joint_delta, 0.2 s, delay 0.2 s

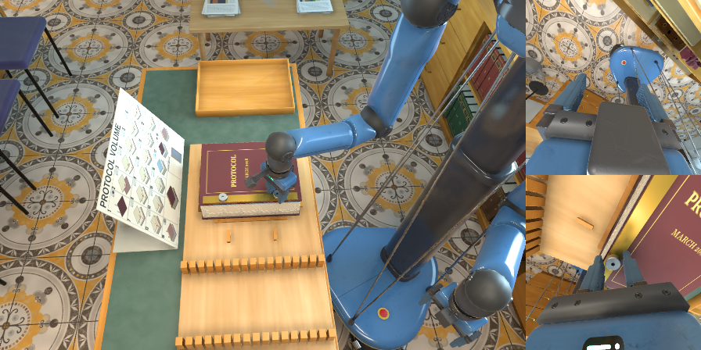R joints 1 -2 111 0 -109 165, 417 -219 121, 0 0 -100, 24 -97 0, 35. L joints 19 -22 137 0 -115 -19, 268 281 167, 0 0 -100, 0 -100 0, 94. Torso joints 825. Base. Camera 743 282 1105, -27 -49 -83, -88 48 1

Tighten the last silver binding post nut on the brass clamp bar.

R500498500500501440499 L501500500500500499500 B500500500
